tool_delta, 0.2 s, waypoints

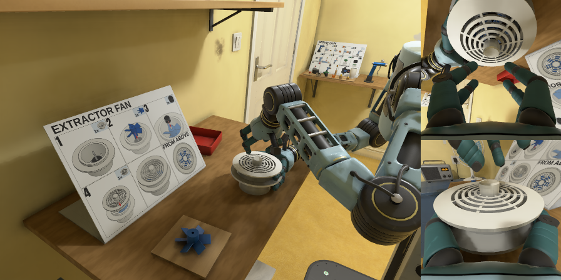R 164 476 734, -80 11 -58, -59 -1 81, 112, tips 19 -69 129, 19 70 129, -19 70 130, -19 -70 129. L 150 382 737, -9 83 55, -99 0 -17, 43, tips 18 30 131, 19 -30 131, -19 -31 131, -19 31 131. Base. Camera 520, 1 45 89, 100 -2 0

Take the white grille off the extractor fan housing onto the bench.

R498500500500500500500t499501500i500501500m500501500r500500500 L503500503500500500501t500500500i500499500m500501500r500501500 B500500500
